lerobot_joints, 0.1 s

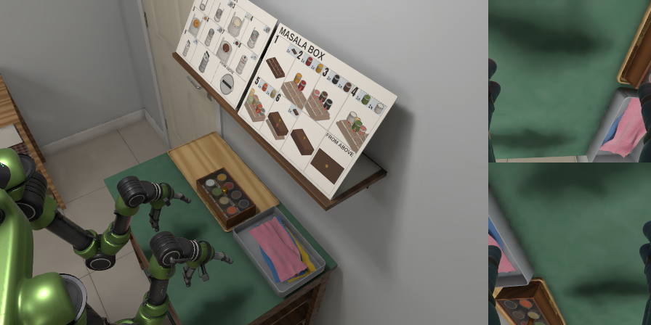R joints -18 14 144 -22 -109 -167, 468 -145 188, 18 0 -98, -97 19 -17, 126, tips 0 -75 145, 12 74 146, -12 75 147. L joints -21 14 143 -22 -109 -167, 469 124 188, 18 0 -98, 97 13 18, 126, tips 0 75 145, 12 -74 147, -12 -74 146. Torso joints 509. Base. Camera 227 -731 1343, 37 58 -72, 84 -55 0
{"right_j1.pos": -17.9, "right_j2.pos": 13.7, "right_j3.pos": 143.7, "right_j4.pos": -21.8, "right_j5.pos": -109.2, "right_j6.pos": -167.1, "right_grip.pos": 100, "right_thumb_x.pos": 0.0, "right_thumb_y.pos": -75.1, "right_thumb_z.pos": 145.2, "right_index_x.pos": 11.5, "right_index_y.pos": 73.8, "right_index_z.pos": 146.5, "right_middle_x.pos": -11.5, "right_middle_y.pos": 74.6, "right_middle_z.pos": 146.7, "left_j1.pos": -21.2, "left_j2.pos": 14.1, "left_j3.pos": 142.7, "left_j4.pos": -22.3, "left_j5.pos": -108.6, "left_j6.pos": -167.3, "left_grip.pos": 100, "left_thumb_x.pos": 0.0, "left_thumb_y.pos": 75.2, "left_thumb_z.pos": 145.2, "left_index_x.pos": 11.5, "left_index_y.pos": -73.8, "left_index_z.pos": 146.7, "left_middle_x.pos": -11.5, "left_middle_y.pos": -73.7, "left_middle_z.pos": 146.5, "t1.pos": 508.5, "forward.pos": 0.0, "left.pos": 0.0, "turn_left.pos": 0.0}

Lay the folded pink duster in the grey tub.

{"done": true}
